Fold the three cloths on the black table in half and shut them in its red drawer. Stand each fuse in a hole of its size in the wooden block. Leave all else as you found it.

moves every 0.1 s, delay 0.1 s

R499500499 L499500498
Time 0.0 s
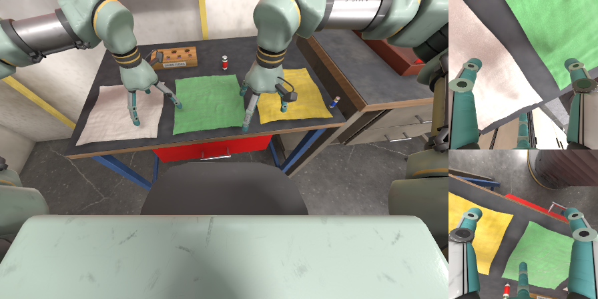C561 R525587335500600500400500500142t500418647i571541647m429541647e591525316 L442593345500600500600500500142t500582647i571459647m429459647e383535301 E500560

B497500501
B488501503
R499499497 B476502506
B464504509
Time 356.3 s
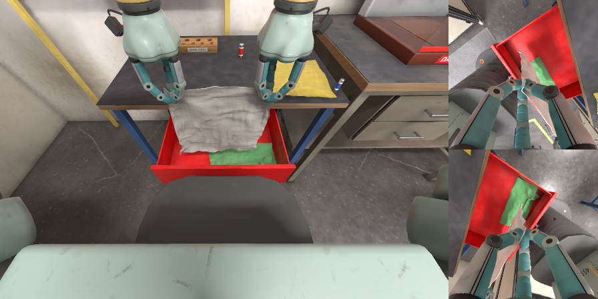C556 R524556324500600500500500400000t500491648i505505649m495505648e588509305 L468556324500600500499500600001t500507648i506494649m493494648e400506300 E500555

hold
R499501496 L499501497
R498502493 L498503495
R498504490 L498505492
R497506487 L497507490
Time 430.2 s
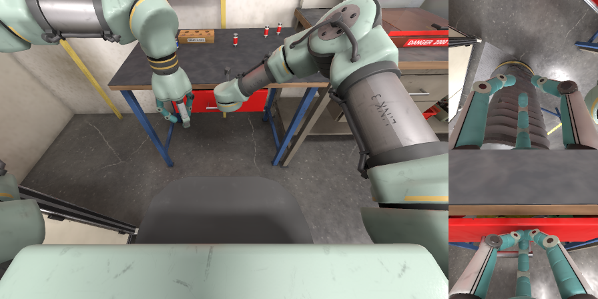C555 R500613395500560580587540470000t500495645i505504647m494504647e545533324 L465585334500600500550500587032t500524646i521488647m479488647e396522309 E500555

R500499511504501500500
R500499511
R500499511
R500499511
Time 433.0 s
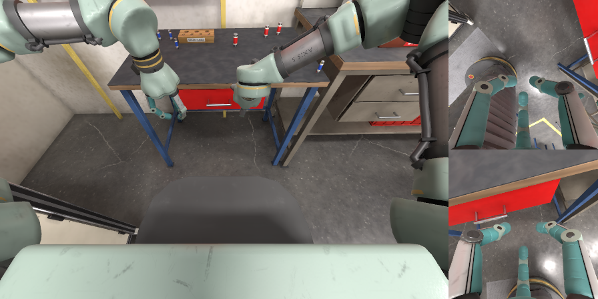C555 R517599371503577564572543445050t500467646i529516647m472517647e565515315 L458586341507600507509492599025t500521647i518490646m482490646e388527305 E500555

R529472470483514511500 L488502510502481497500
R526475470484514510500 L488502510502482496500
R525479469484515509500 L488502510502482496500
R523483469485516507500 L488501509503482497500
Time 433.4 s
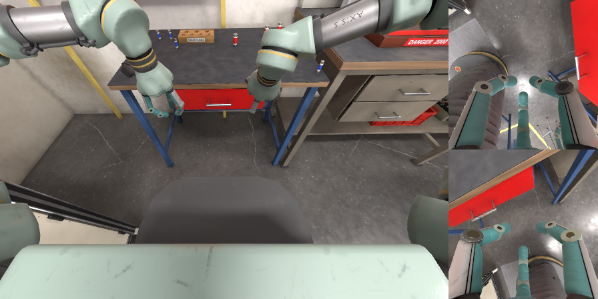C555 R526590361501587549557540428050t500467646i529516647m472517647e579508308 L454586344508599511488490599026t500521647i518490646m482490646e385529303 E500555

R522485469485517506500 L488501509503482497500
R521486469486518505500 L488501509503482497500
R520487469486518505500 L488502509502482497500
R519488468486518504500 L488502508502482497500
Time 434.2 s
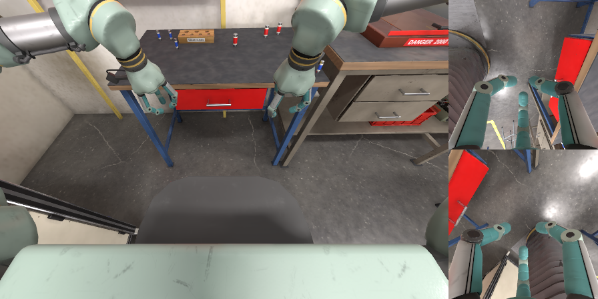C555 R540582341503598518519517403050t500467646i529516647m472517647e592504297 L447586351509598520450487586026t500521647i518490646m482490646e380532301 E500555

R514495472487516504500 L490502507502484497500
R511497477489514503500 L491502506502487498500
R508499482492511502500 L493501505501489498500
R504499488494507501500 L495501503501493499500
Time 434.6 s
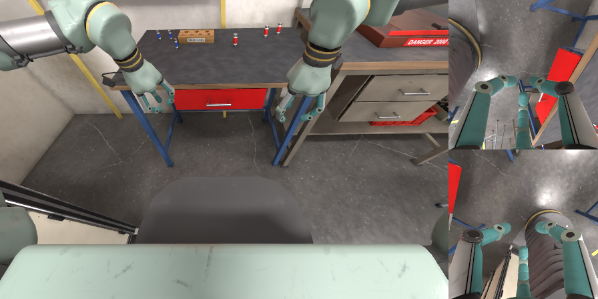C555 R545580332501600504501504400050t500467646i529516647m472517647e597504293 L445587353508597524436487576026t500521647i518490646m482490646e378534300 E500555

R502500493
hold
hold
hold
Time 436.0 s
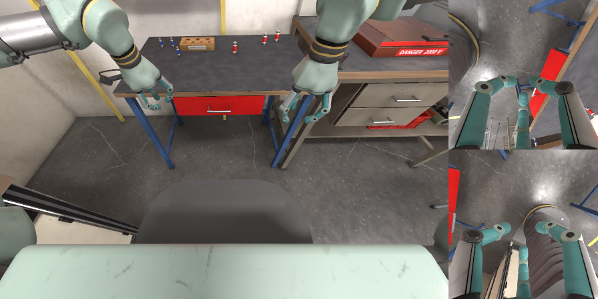C555 R549573333500600500497500400050t500467646i529516647m472517647e602498294 L448580357508597525432487572026t500521647i518490646m482490646e381528302 E500555

R499480499e511481498 L498480499e510473509
R499487499 Le510480509
hold
hold
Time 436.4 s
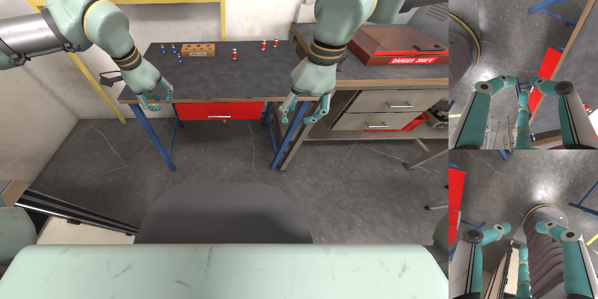C555 R545574331500600500498500400050t500467646i529516647m472517647e598498293 L443580354507597525432487572026t500521647i518490646m482490646e377528299 E500555

hold
hold
E503498
E519488
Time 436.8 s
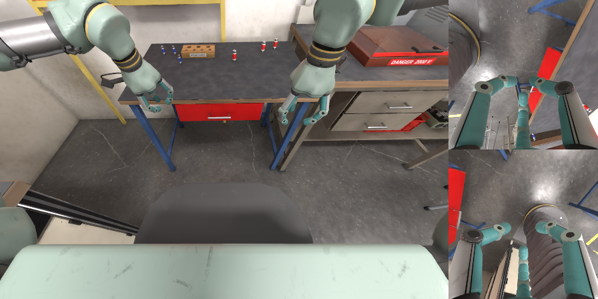C555 R547575328500600500497500400050t500467646i529516647m472517647e600499290 L445582353508597525432487572026t500521647i518490646m482490646e379529298 E500555

E548470
E581450
E607433
E617427
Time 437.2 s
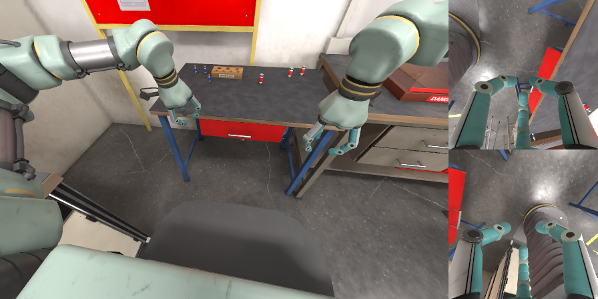C549 R562576317500600500482500402050t500467646i529516647m472517647e608500271 L465582356511597523444487582026t500521647i518490646m482490646e391529312 E512547

E609432
E583448
hold
hold
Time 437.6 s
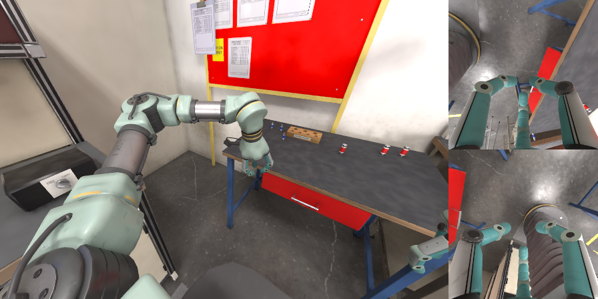C532 R593584280500600500438500421050t500467646i529516647m472517647e613508218 L525590360521597516488487598026t500521647i518490646m482490646e439537355 E537532

hold
hold
hold
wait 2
B500501499
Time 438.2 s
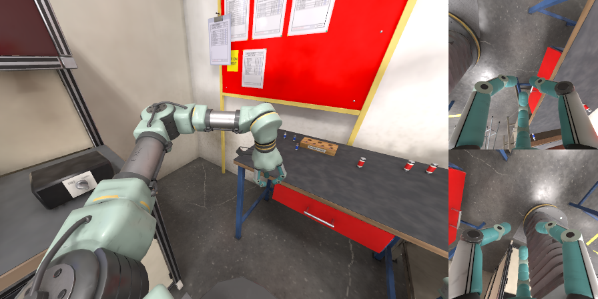C530 R598589271500600500434500425050t500467646i529516647m472517647e614513208 L535595355522597514494487599026t500521647i518490646m482490646e449542355 E540530

B503503494
B507506486
B511509478
B514513470
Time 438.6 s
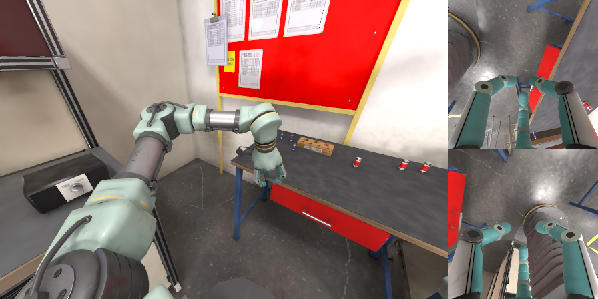C530 R600584272501600500433501426050t500467646i529516647m472517647e616508210 L538590357522597514495487599026t500521647i518490646m482490646e451537357 E540530

B518517462
B521520454
B525523447
B528525441
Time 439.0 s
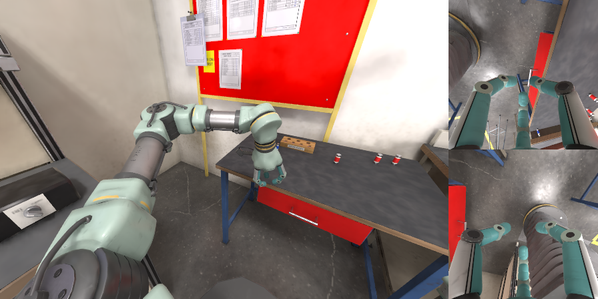C530 R601585273501600500432500427050t500467646i529516647m472517647e616509211 L540591359522597514497487599026t500521647i518490646m482490646e452538359 E540530

B531527435
B534529430
B536531426
B538533423
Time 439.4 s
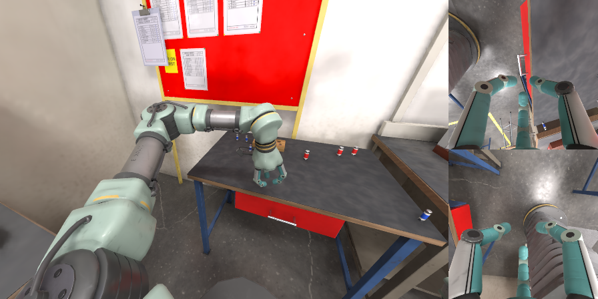C530 R601587271501600500434500425050t500467646i529516647m472517647e618510208 L537593355522597514494487599026t500521647i518490646m482490646e452540354 E540530

B539533420
B540534417
B541534416
B542535416
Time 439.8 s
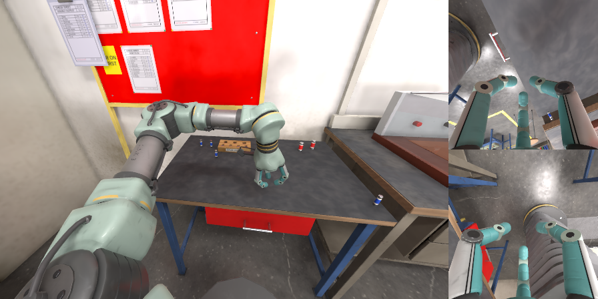C530 R599590265500600500430501429050t500467646i529516647m472517647e613514200 L541596352522597513499487599026t500521647i518490646m482490646e451542353 E540530

B541535416
B540536416
B539534419
B537531423
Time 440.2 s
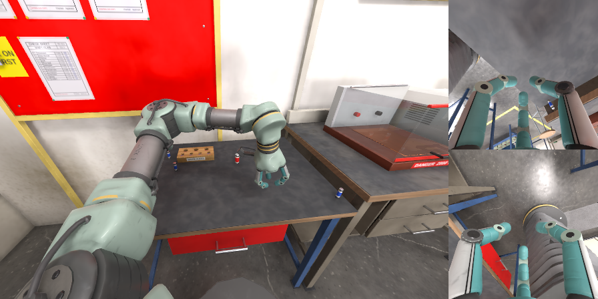C531 R597586264501600499431500427050t500467646i529516647m472517647e614511195 L537594350523597513497487599026t500521647i518490646m482490646e450538347 E540530

B534529427
B533528431
B532526436
B529524442
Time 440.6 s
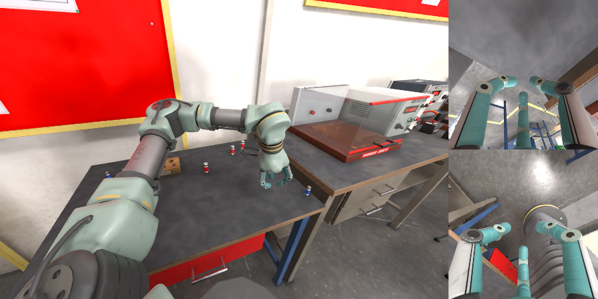C531 R608590264500600500431500427050t500467646i529516647m472517647e624515195 L547596350522597513497487599026t500521647i518490646m482490646e462541349 E540530

B525522449
B521520456
B517516463
B513512471
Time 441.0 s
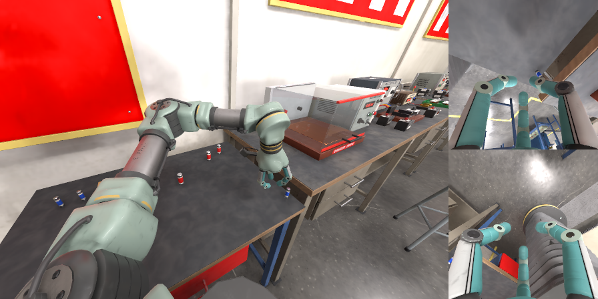C531 R604582261501600500433500426050t500467646i529516647m472517647e621507191 L542589346522597514496487599026t500521647i518490646m482490646e459533345 E540530

B510509479
B506506487
hold
hold
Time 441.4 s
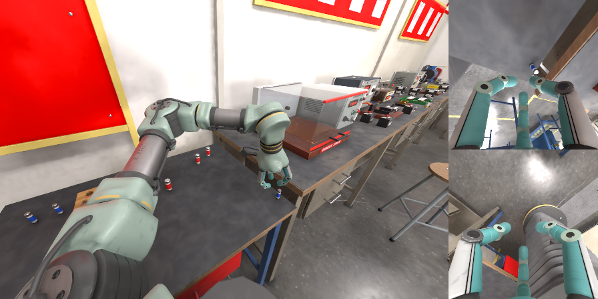C532 R604586265501600500433500426050t500467646i529516647m472517647e622511195 L542593350522597514495487599026t500521647i518490646m482490646e460537349 E540530

hold
hold
hold
hold
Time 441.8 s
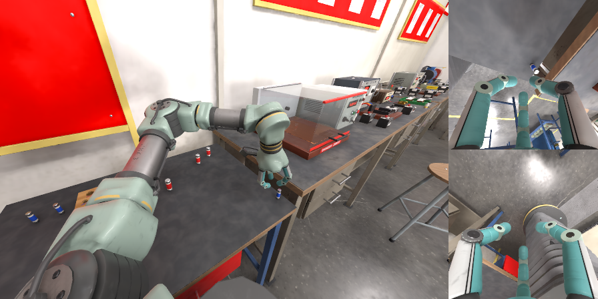C532 R605586265501600500433500426050t500467646i529516647m472517647e622511196 L542593350522597514495487599026t500521647i518490646m482490646e460537350 E540530

hold
hold
L500500498
R500500498 L504501502500500501500
L509504506499500502500
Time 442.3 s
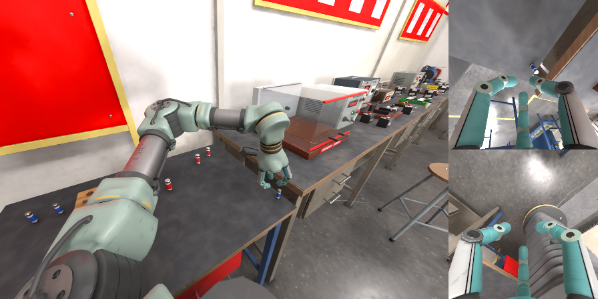C532 R604586265501600500433500426050t500467646i529516647m472517647e622511196 L542593350522597514495487599026t500521647i518490646m482490646e460537350 E540530

L516507510497500504500
L521511514496500506500
L524516516496500507500
L523521516495500508500
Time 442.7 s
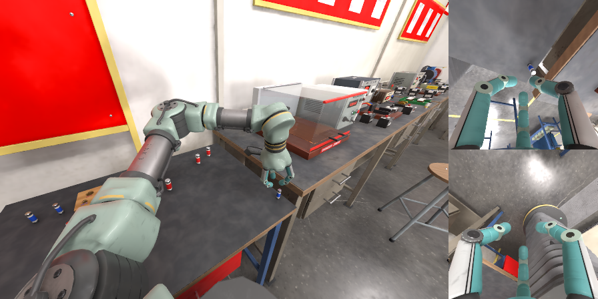C532 R604586265501600500433500426050t500467646i529516647m472517647e622511196 L546595353518598511496489599026t500521647i518490646m482490646e466538350 E540530

L520525514495500508500
L516526511495500508500
L512524507496500507500
L508519504497500505500
